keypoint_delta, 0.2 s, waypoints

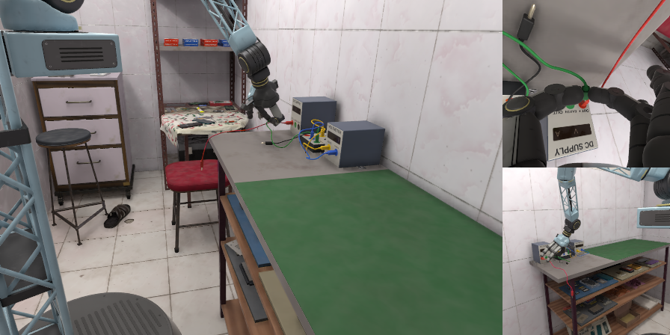R 82 323 1302, 25 85 46, -61 -23 76, 5, tips 0 -16 156, 30 95 176, 0 12 160, -30 94 177. Camera 1242, 1 37 93, 100 -2 0

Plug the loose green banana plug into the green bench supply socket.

R499509518519497486532499483t500512493i500500500m500480488r500499500
